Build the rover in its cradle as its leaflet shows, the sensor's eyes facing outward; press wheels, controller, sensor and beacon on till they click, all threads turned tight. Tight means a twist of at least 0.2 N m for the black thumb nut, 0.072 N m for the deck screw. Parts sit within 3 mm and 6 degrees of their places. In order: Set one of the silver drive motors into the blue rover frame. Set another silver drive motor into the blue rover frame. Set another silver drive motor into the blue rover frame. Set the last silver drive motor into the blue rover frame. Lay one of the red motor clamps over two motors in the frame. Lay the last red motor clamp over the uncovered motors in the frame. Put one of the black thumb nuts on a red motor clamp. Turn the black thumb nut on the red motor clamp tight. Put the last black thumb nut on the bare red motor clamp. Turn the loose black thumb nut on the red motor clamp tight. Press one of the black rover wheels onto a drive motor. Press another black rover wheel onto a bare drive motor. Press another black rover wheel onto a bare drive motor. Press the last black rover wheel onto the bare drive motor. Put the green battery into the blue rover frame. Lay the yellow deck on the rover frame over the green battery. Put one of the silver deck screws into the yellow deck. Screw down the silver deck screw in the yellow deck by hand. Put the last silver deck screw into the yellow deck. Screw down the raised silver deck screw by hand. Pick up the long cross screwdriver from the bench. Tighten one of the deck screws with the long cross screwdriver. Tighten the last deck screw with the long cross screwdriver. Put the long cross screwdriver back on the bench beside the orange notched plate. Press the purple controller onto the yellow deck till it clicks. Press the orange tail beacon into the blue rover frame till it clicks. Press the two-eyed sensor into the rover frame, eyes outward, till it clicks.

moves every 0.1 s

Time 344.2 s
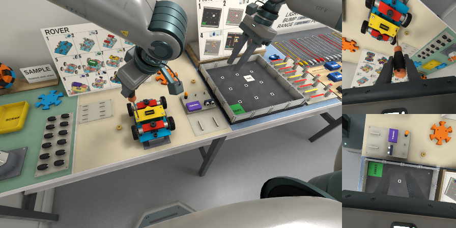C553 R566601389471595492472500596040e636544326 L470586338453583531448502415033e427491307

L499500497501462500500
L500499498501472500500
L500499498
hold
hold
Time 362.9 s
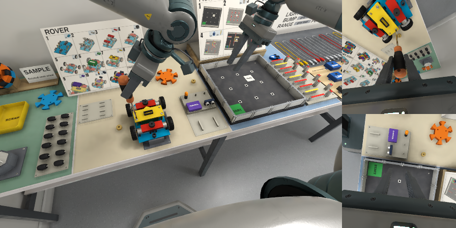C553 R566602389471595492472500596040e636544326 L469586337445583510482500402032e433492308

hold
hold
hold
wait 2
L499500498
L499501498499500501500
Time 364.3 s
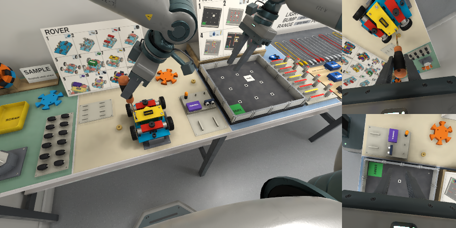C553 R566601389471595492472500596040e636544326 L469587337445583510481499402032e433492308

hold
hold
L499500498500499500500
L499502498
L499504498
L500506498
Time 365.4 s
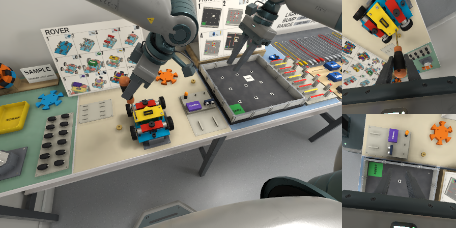C553 R566602389471595492472500596040e636544326 L469587338444582511482500402032e434493309

L498495499499500498500
L498493499
hold
hold
hold
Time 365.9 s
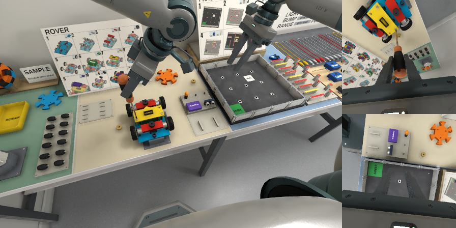C553 R566601389471595492472500596040e636544326 L469586337446583510482500402032e432492308

hold
hold
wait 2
L499501498501500500500
L499503498
hold
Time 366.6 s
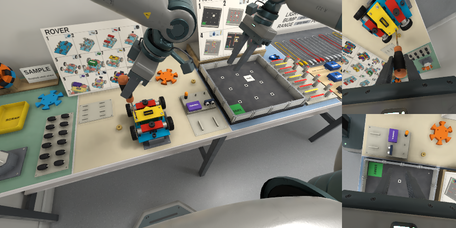C553 R566601389471595492472500596040e636544326 L469586337446583510482500402032e432492308

hold
hold
hold
L500500499
L500502499499500500500
L500505499
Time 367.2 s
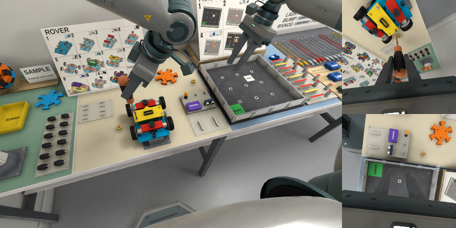C553 R566601389471595492472500596040e636544326 L469587337445583510482500402032e433492308

L500507499
L500506498
hold
hold
hold
L499500499
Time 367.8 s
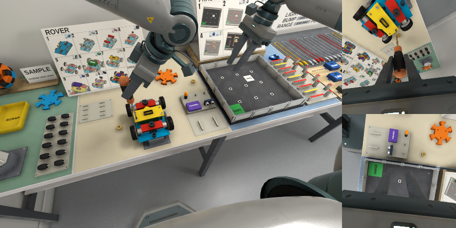C553 R566602389471595492472500596040e636544326 L469587338444582510482500402032e434493309

L499495498
L499494498
L499494498
hold
hold
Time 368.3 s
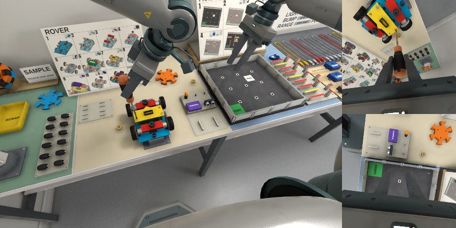C553 R566601389471595492472500596040e636544326 L469586337446583509482499402032e432492308

hold
hold
L499501499
L499502499501500499500
hold
hold
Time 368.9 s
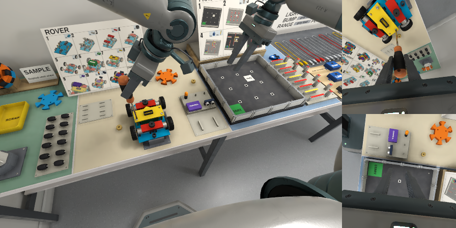C553 R566601389471595492472500596040e636544326 L469587337446584510482500402032e432492308

hold
hold
L499499498
L498499498500501500500
Le503499500
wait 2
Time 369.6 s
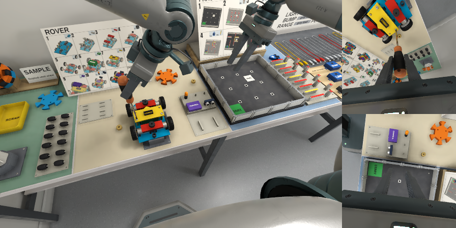C553 R566601389471595492472500596040e636544326 L468587337446584511481500402032e432492308

hold
L500501498499499501500
L500502498
L500505498
L500507498
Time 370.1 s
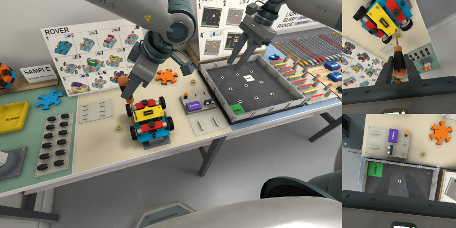C553 R566601389471595492472500596040e636544326 L468587337445583510482500402032e433493308

hold
hold
hold
hold
L499500498
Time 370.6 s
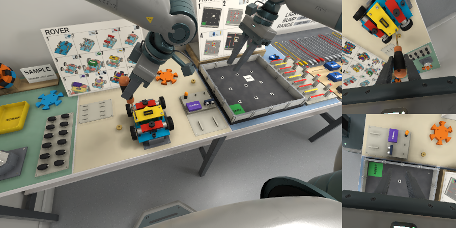C553 R566602389471595492472500596040e636544326 L469587338445583510482500402032e433493309

L499495498
L499494498
hold
hold
hold
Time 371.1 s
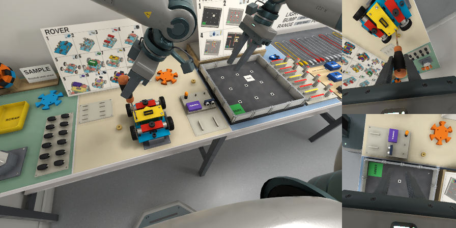C553 R566601389471595492472500596040e636544326 L469586337446583509482499402032e432492308

hold
hold
R493500496 L499497499
R486501492501500499500 L499495498
R472503485501500497500 L499490498
R459506478501499496493 L498486495
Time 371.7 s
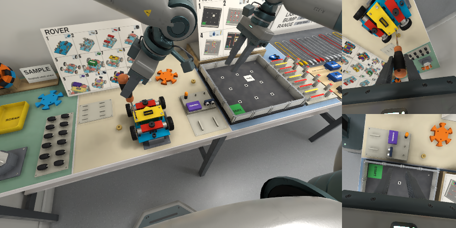C553 R563602387472596492472500596040e636544326 L469585337445583509482499402032e432492308

R447508472501499495500 L493482487
R440509469502499494500 L488479476e489481486
R436509467502499494500 L481475461
R435509467502499494500e464494529 L476473449
R436509466502499494500 L472472440
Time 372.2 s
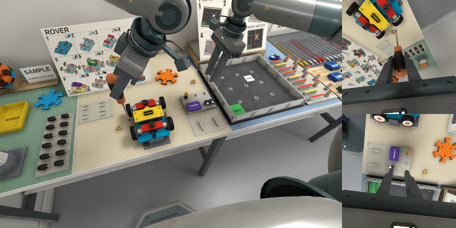C553 R540606375481598494471500596033e626543335 L464577327446583510481499402032e426483301

R436509466502499494500 L470472437
R436509467502499494500 L470472436
R436510467502499494500 L470473436e471472463
R436510467502499494500 L471474438
R436509467502499495500 L473476442
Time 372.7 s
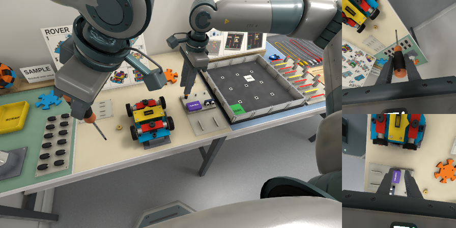C553 R514611362490599497469500595033e604541348 L453566302446583510481500402032e414471286

R435509466502499495500 L479481454
R436509467502500495500e423498522 L485486467
R439510468502500494500e425498518 L491492481
R444509472501500495500e428496512
R456506477501499496500e443499508 Le499500498
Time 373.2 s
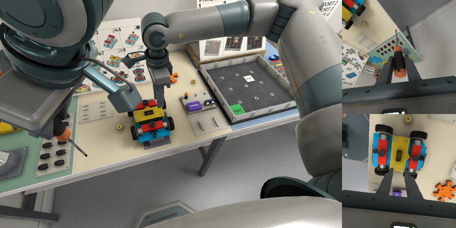C553 R489615349498600499469500595033e575540357 L447561289446583509481499402032e409467277

R469504483
R483501490
hold
hold
hold
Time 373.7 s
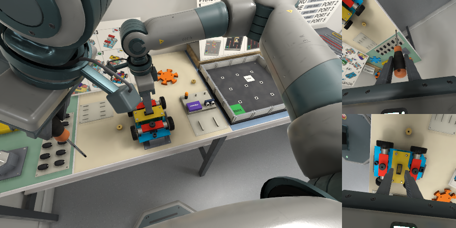C553 R481616345500600500468500595033e564540358 L447561289445583509482499402032e409466277

hold
hold
hold
L501499499
R501499499 L502499499
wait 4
R500502499
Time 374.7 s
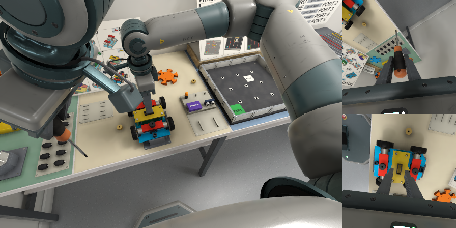C553 R481616345500600500468500595033e565541358 L447561289446583509482499402032e409466277

R500506499
R501512499
R501516499
R500518499
R500517499
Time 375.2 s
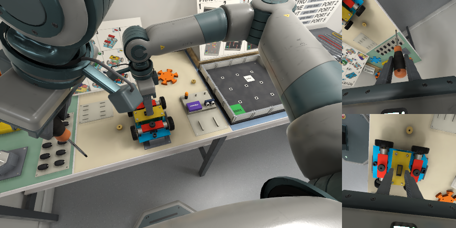C553 R481621345500600500468500595033e565544358 L447561289446583509481499402032e409466277

R500513499
R500509499
R500505499
hold
hold
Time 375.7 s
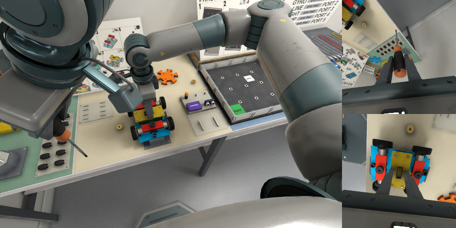C553 R481625345500600500468500595033e564546358 L447561289446583509482499402032e409466277

hold
R500499499500501500467
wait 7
R501499499
R501498499
R502498499501501500500
R503498500501502500500
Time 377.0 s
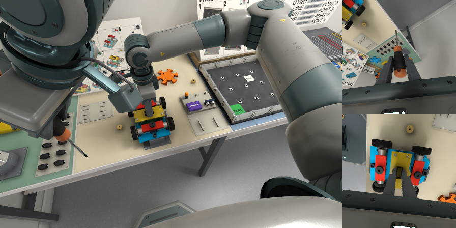C553 R481625345500600500469500595016e565546358 L447561289446583509482499402032e409466277

R504498500
R505498501501502500500
R504499500501502499500
R502500500502501499500
R501501499502501498500
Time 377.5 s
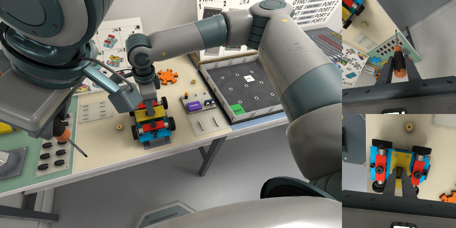C553 R483625346500600500471500596016e566546358 L447561289446583509481499402032e409466277

R501502499503500498500
R501503499503500497500
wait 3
R501503499
R501502499
R501500499501500499500
